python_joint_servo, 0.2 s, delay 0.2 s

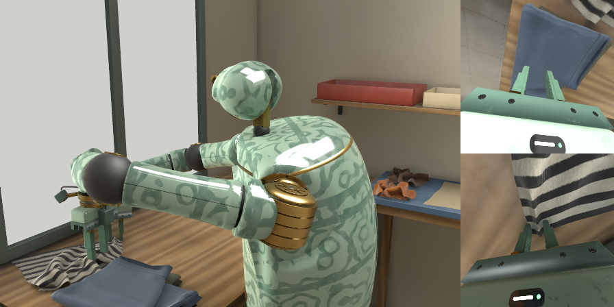R joints 76 58 -71 71 106 -95 -65, 563 -465 13, 0 0 -100, 97 26 0, 24. L joints 119 3 -106 82 134 -92 74, 515 -37 168, 0 0 -100, -48 -88 0, 33. Torso joints 204. Base. Camera 233 1058 685, -3 -97 -25, -100 4 -1
right.servo_j([1.320, 1.015, -1.235, 1.236, 1.857, -1.661, -1.137])
right.gripper.move(0.024)
left.servo_j([2.078, 0.050, -1.854, 1.430, 2.345, -1.609, 1.289])
left.gripper.move(0.033)
torso.move(0.204)
base.move(0.000, 0.000, 0.000)

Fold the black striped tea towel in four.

right.servo_j([1.309, 1.018, -1.234, 1.241, 1.843, -1.640, -1.142])
right.gripper.move(0.018)
left.servo_j([2.077, 0.047, -1.854, 1.425, 2.347, -1.611, 1.287])
